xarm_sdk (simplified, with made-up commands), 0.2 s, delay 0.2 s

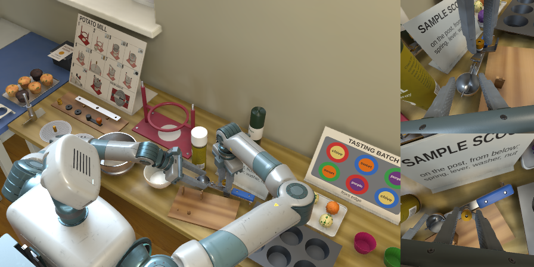R 620 -66 73, 0 0 -100, -37 -93 0, 37. L 600 24 42, 49 -59 -64, -77 -64 0, 52. Base. Camera -191 -546 1317, 56 41 -72, 60 -80 1
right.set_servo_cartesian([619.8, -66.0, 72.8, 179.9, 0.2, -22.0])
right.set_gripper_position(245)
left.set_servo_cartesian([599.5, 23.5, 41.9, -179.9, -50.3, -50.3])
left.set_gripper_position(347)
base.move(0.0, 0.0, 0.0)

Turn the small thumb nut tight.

right.set_servo_cartesian([619.6, -65.6, 76.9, 179.9, 0.2, -22.2])
left.set_servo_cartesian([599.3, 23.3, 41.9, -179.9, -50.3, -50.0])
left.set_gripper_position(440)
base.move(0.0, 0.1, 0.0)
